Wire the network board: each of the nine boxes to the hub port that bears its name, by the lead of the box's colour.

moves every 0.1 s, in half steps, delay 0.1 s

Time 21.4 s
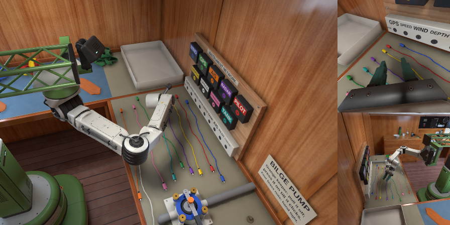C546 R517739508535559572590501456040e480691383

R541560581503478497500
R565550572503484497500
R589540558
R600530545
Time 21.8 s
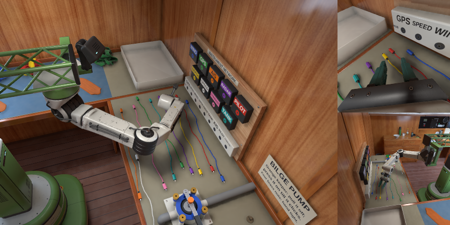C546 R527752525525558578595500469040e488699400

R592520535500500500500
R576516526
R551508515
R528502504
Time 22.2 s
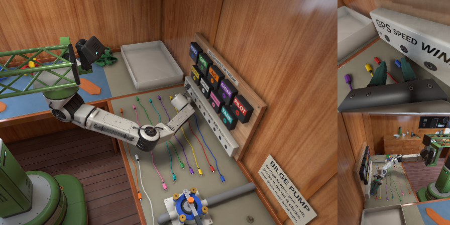C546 R544757532524558578596500470040e489712414

R515498501
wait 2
R518508508
R524518515502504500500
R526522517
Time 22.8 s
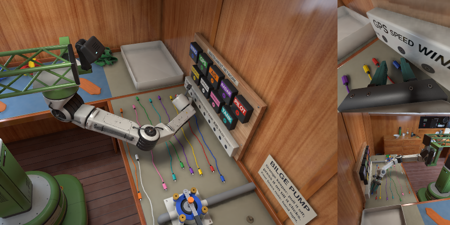C546 R544757532524558578596500471037e489714415

R526524517
R526524517
R502504502500500500500
hold
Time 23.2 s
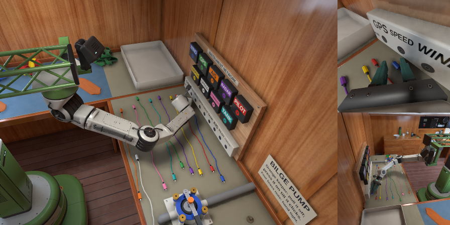C546 R544757532526556579595498470036e489715415

R505502503499500504497
hold
hold
R501510506497500507500
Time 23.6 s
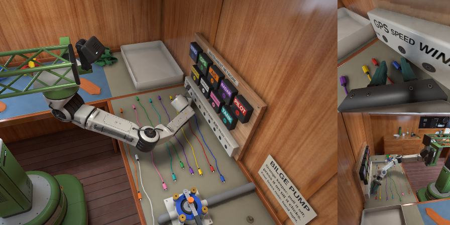C546 R544757532526555579595498470039e489715414

R497518507495500507500
R501522512497498507503
R507520513
R509518512
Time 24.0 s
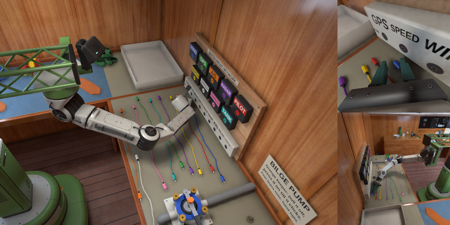C546 R544760534524558578595501470036e489716417

R506510509
hold
hold
R498498500
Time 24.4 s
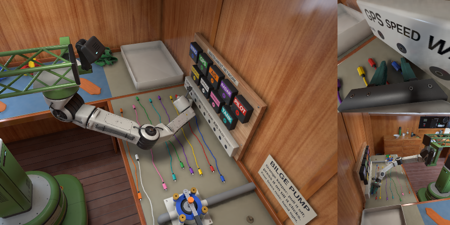C546 R545763536523558578596501470039e488718420

hold
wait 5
R500498498
hold
hold
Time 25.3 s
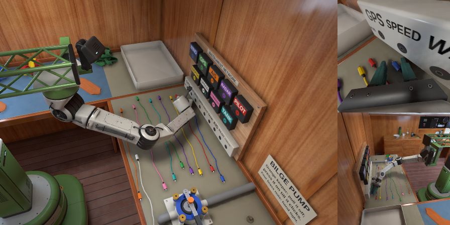C546 R545763536523558578596501470039e488718420

hold
R502500500
R506502501500500498500
R509504502
R507506503500500498500
R502510502
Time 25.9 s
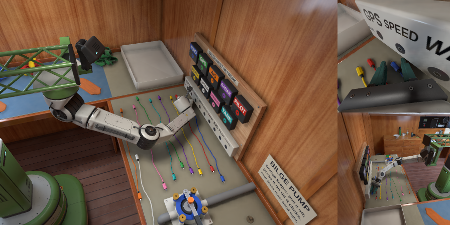C546 R546763536524558578596501470039e488719421

R500512500
R500512500
R500510500
R498510500
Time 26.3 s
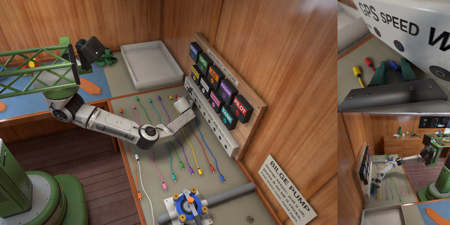C546 R547766536524558578596500470039e488720421

R498512500
R500500500
R500500498
hold
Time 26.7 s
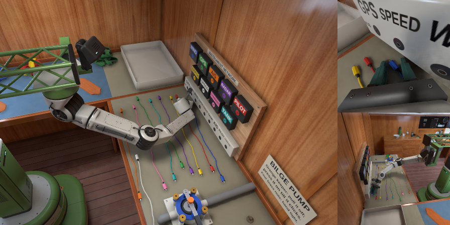C546 R547766536524557578596500470039e488721422

hold
hold
hold
R500500500500500500461
R500498498
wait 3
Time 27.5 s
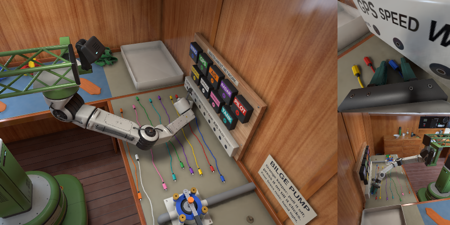C546 R547766535524558578596500470039e488721421

hold
hold
hold
hold
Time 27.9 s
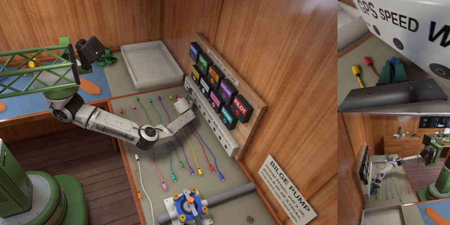C546 R547766535524558578596500470014e488721421

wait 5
R498498502
hold
R498500502
hold
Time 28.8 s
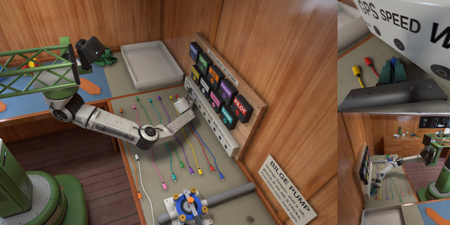C546 R547766536524558578596500470014e488721421

hold
R482492494
R464484487500502500500
R450474478500508500500
R439468475500512500500
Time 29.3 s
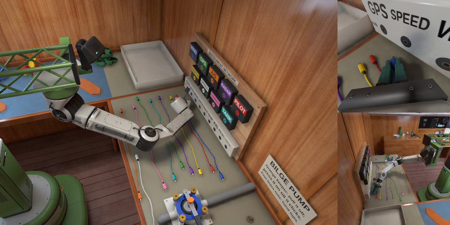C546 R542764534525558578595500469014e488718418

R437464475500514500500e513414456
R448466479498516502500e503446467
R461468482498518502500e496480472
R467464481500522500500e492502473
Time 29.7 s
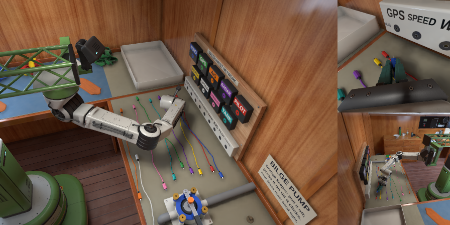C546 R530757529534558574591500459014e490703409

R469456472500528500500
R475436461500534500500
R484422448500538500500
R493418440500540500500
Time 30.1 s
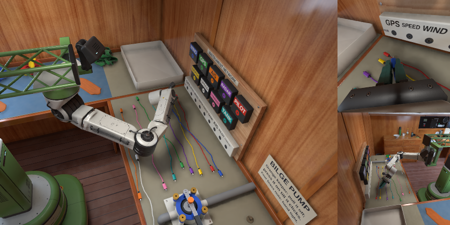C546 R524746523548557566581500441014e488705402

R504428444500540500500e501464485
R514444452500540500500e508456498
R530476471500540500500
R548508487498540500500
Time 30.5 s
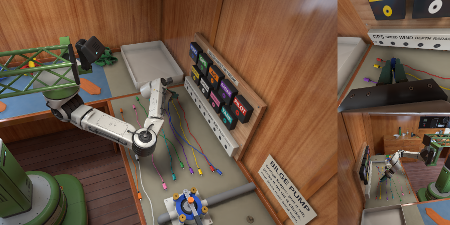C546 R526733512565557550561500421014e487700398

R563536506498538500500
R573552516500534500500
R570556519500524500500
R560550519500514500500
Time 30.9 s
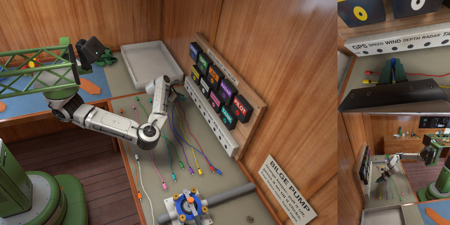C546 R539741513576557532538500408014e490704409

R540534516
R522520507
R509506502
hold
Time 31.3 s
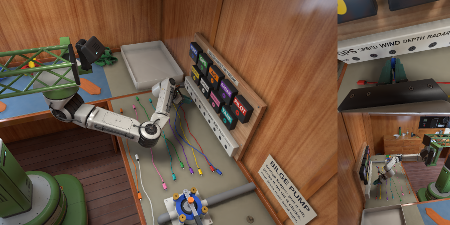C546 R547747515577557529535500406014e491708416

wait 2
R500500500
R504500501
R509500504
R512498506
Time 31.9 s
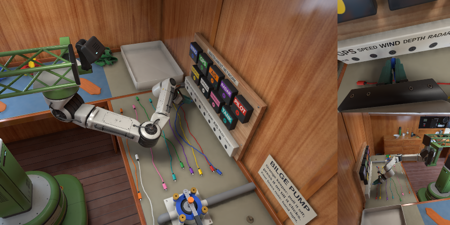C546 R547747516577557529535500406014e491708416

R511498504
R511500504
R509500504
R509498504
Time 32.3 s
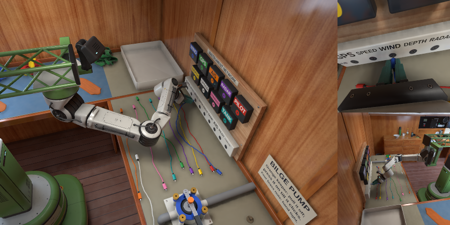C546 R550747516577557529535500406014e491708417

R511498504
R511498504
R513498505e504490507
R515498505
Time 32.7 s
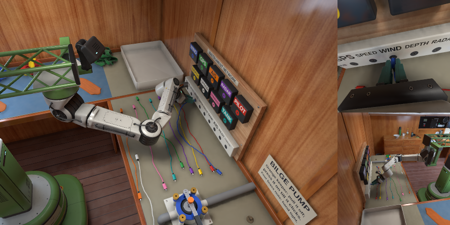C546 R551747517576558529535500406014e491708418

R518498506
R520498506
R520498508
R500500500500500500500
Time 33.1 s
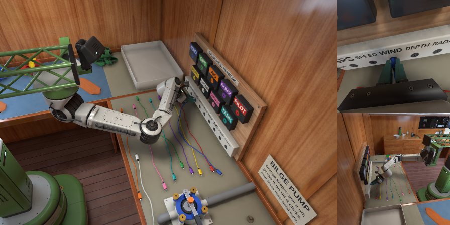C546 R552747518576559528535500406014e492706420

R500500500501500496500
hold
hold
hold
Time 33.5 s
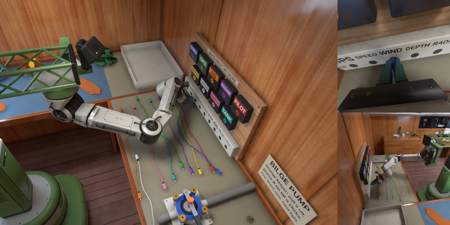C546 R552747518576558528535500406014e492707419

hold
R502500500500500500513
R502500500502500498500
hold
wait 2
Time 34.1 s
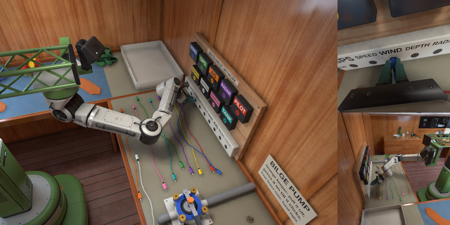C546 R553747518577557529535500406020e492707419

R498498500
hold
R489488496
R473474490
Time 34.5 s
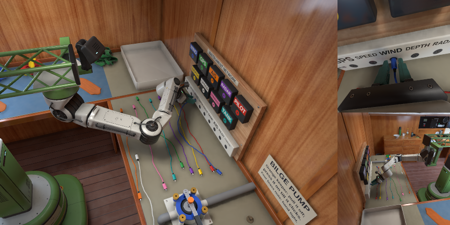C546 R552747518577557529535500406027e492707419

R451454480500504500500
R430442473500508502500
R416440465498516502500
R415446458499526504506e506468501
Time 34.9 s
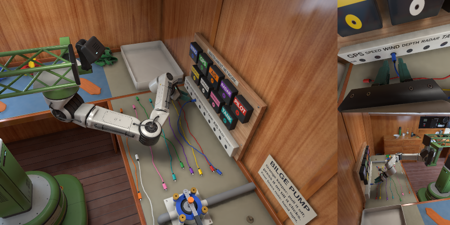C546 R541737513578557526531500405027e492704415

R431460448501530504500e505466503
R459470435501532504500e504454491
R496486419501534504500e501436475
R526498406499532504500e494446456
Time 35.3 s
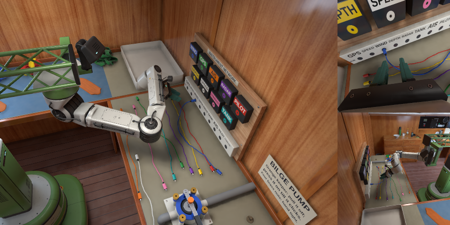C546 R529729501580559510511501401033e492697414

R546506395499532504500e487474443
R552508394501530504500
R553508396501530504500
R553508396501530504500
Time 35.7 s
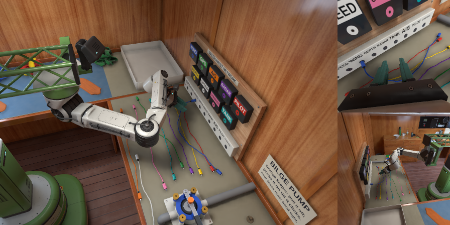C546 R539731480579561492488502401033e490690403

R553508396500530502500
R552508394500530502500
R551508396499530504500
R551508396499530504500
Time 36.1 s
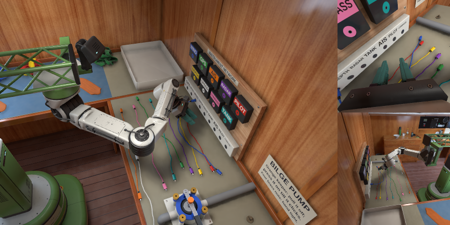C546 R550733458573563475467502406033e486691393

R551508396500528502500
R551508396500528502500
R551508396500530502500
R549508399501530504500
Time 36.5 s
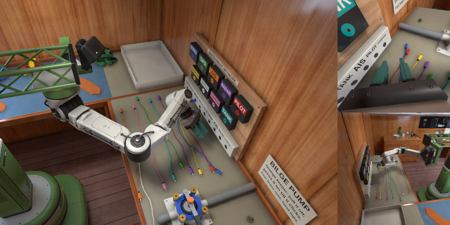C546 R561735436565565461448501415033e482692387

R548520403500526502500
R544536412500524502500
R535554435500516502500
R522560462500508500500
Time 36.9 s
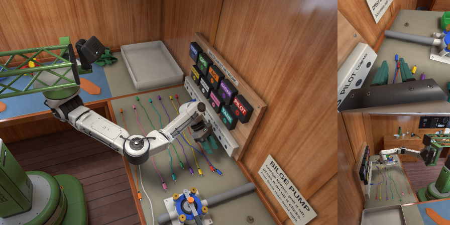C546 R570740417555567450432500426033e481694385

R511546483
R503526497
R502506500500500500500
hold
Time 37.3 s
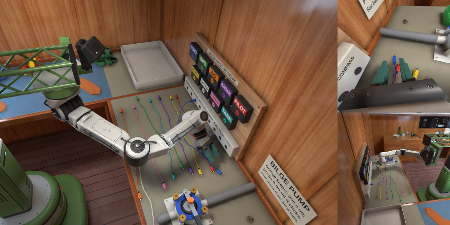C546 R573749413554567449431500427033e481699386

hold
hold
R507512494500506500491
R517528486500514500500e516498527
R532548478500522500500e527496549
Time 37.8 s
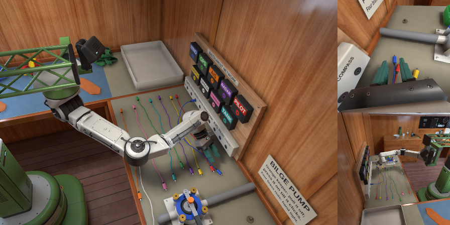C546 R573749413553567448430500429033e482700387

R539554473500526500500e530502563
R532550477500522500500e523506556
R519540483500514498500e518508543
R508530492
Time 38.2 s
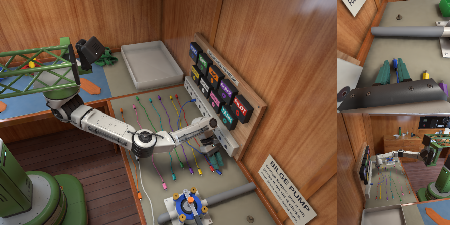C546 R580760408544567440419499441024e487700398

R504524499500502500500
R505512503
R510504508
R512498508
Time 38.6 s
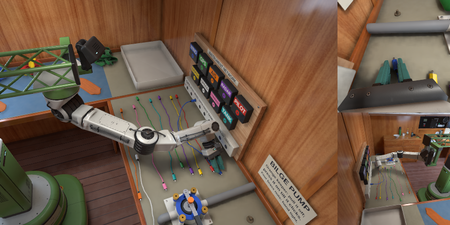C546 R582765407542567438417500444024e488702402

R510498508
R505504503
R500508502
R500506500
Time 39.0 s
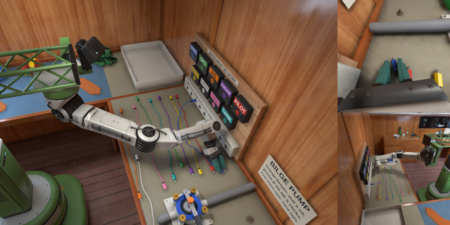C546 R584765408542567438417500444024e489702405

hold
hold
R500498500500500500476
hold
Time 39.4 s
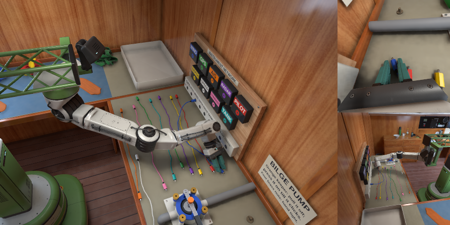C546 R584766408542567438417500444024e489703406

hold
hold
hold
hold
hold
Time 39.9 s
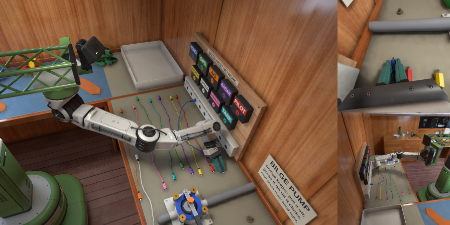C546 R584766408542567438417500444014e489702406

hold
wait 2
R495482507
R491458514500498500500
R486428528500492500500
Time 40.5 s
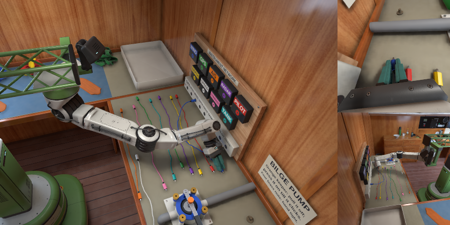C546 R583764409542567438418500443014e489702405

R481412541500486500500
R473406555500480500500
R469412562500476500500
R463422574500476500500
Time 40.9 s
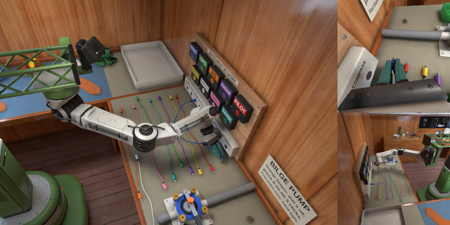C546 R579746419549566444425500434014e488692399

R459432581500478502500
R456438586500478502500
R454440586500478500500
R452440589500478500500
